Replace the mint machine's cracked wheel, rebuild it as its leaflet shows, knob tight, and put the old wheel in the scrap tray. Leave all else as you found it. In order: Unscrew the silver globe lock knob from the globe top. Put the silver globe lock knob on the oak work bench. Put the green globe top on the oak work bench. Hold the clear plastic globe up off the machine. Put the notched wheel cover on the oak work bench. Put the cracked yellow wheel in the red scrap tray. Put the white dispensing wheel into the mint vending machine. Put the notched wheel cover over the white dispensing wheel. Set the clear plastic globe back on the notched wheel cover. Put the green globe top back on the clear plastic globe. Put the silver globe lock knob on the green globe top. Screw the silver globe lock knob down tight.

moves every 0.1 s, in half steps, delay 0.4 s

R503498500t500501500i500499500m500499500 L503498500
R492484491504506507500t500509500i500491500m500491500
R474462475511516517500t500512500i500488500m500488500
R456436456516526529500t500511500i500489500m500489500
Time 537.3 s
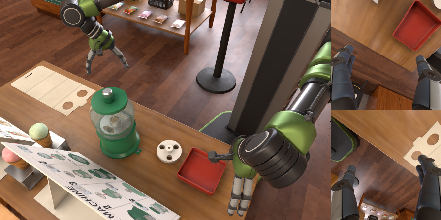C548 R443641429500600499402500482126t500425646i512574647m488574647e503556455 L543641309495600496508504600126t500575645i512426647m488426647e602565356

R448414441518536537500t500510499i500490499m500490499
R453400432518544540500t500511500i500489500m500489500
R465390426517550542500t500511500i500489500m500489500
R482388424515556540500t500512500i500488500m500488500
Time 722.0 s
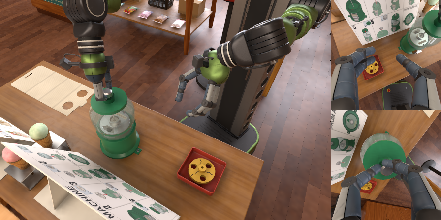C548 R456616367499599515492485599014t500481643i512500640m488522647e503553449 L514609348447579468448500586044t500531645i512470647m488470647e608576417

R474468549482468522500t500493502i500521504
R461486552481464523500t500498501i500509502
R454496553479462525500i500501501
R451502553479462525500
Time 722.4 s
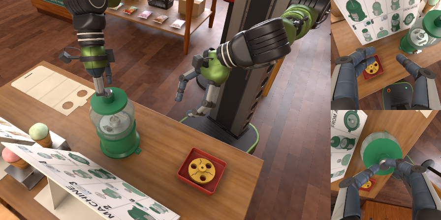C548 R457609369495599513488486598030t500474644i512517644m488526647e504556452 L514608347447579468448500586044t500531645i512470647m488470647e608576417

R455504555479462525500
R460504556479462525500
R462506557479460525500
R461510558479460525500
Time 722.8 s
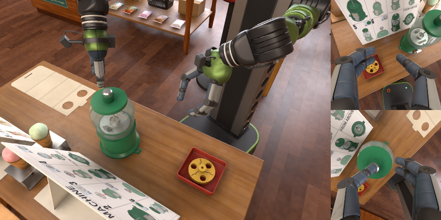C548 R449608377480598498468495594038t500472645i512526646m488527646e507563462 L514609347447579468448500586044t500531645i512470647m488470647e607576416

R460514556479462525500
R457518554479462525500
R458520552479462525500
R458522552478462526500
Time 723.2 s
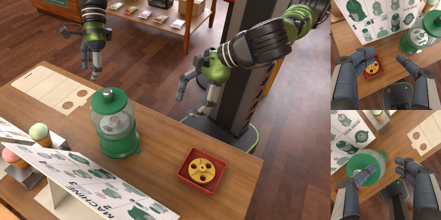C548 R442609386469593482449500586037t500472645i512526646m488527646e509568472 L514608348447579468448500586044t500531645i512470647m488470647e607576416

R463528551476462525500
R466530545478464523500
R476524533485474516500 L503498503
hold
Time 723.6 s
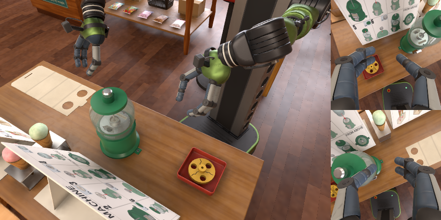C548 R436612392463587467434501575037t500472645i512526646m488527646e511570480 L514609348447579468448500586044t500531645i512470647m488470647e607576416

hold
hold
hold
hold
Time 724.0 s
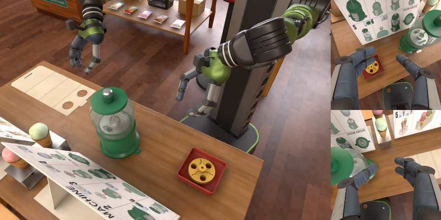C548 R432616397461579453423500564037t500472645i512526646m488527646e511571484 L514608348447579468448500586044t500531645i512470647m488470647e607576416

R503498503
hold
hold
hold
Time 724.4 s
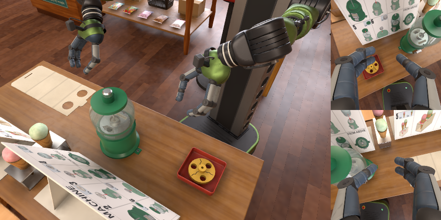C548 R432616398461579453423500563037t500472645i512526646m488527646e511571484 L514608348447579468448500586044t500531645i512470647m488470647e607576416

hold
hold
hold
hold
